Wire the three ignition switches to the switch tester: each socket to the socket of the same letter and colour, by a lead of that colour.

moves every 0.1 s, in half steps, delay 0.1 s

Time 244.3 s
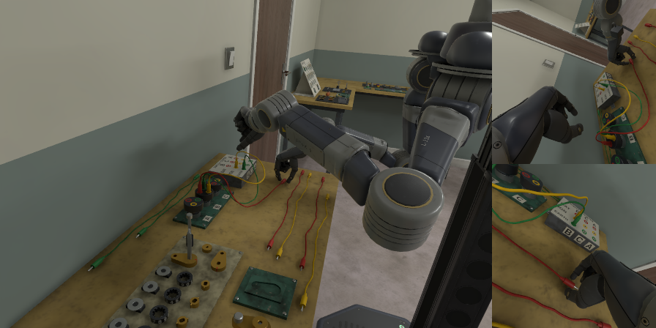C524 R540630518499600501411498545009t515530624i516564626m507543574r490540566l478539559e638604501 L498575456452580536483532407008t515469625i515436626m507457574r490460566l478461560e555557349

Rt500504500i500495500
Rt500505500i500494500
Ri501494500
Rt500505500i501494500
Rt500505500i501494500
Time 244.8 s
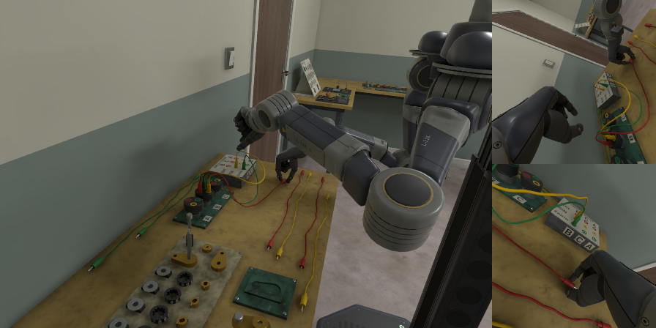C524 R540630518499600501411498545003t515533625i516559626m507543574r490540566l478539559e638604501 L498575456452580536483532407008t515469625i515436626m507457574r490460566l478461560e555557349

Rt500502499i500497499
Rt500506498i501494498m500500499r500500499l501500500
Rt501510497i502490496m500500497r500500497l501500498
Rt501513496i502488495
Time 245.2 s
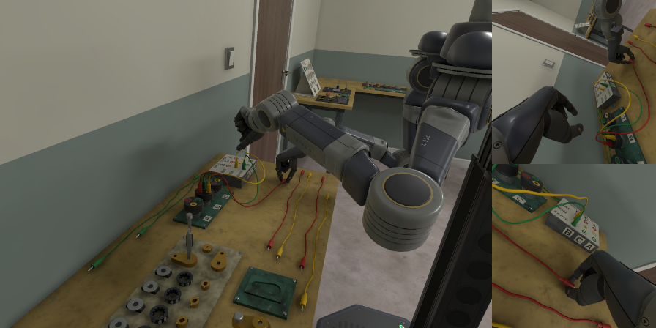C524 R539630518498600501411498545001t515533625i516556626m507543574r490540566l478539559e638604501 L498575456452580536483532407008t515469625i515436626m507457574r490460566l478461560e555557349

Rm500500497r500500497l501500497
R502496501t501513496i502488496m500500497r500500497
R502478501m500500497r500500497l500500498 L502498508
R502454499498500501500i502488496m500500497r500500497l500500498 L503494516
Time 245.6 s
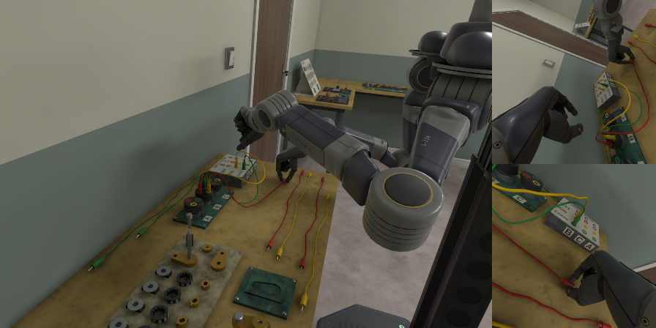C524 R540630518499600501411499545000t515535624i516556625m507543570r490540562l479539556e638604501 L498575456452580536483532407008t515469625i515436626m507457574r490460566l478461560e555557349

R502438499492494502500 L503492522
R500430500487488506500m500500497r500501497l500501498 L504492526
R496436501480482510500 L503490530
R494444500474476512500t502513496m500500497r500501498l500501498 L502490535
